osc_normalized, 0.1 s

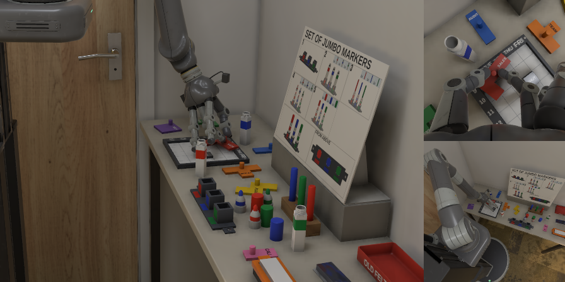R 516 210 46, 48 -24 -84, -49 -87 -3, 15, tips 0 -21 176, 30 125 157, 0 18 178, -30 121 160. Base. Camera 328 -1582 691, 8 93 -35, 100 -8 3

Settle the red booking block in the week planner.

[0.000, 0.000, 0.000, 0.000, 0.000, 0.000, 0.91, 0.000, 0.000, 0.000, 0.000, 0.000, 0.000, 0.000, -0.006, 0.000, 0.000, 0.000, 0.000, 0.000, 0.000, 0.000]
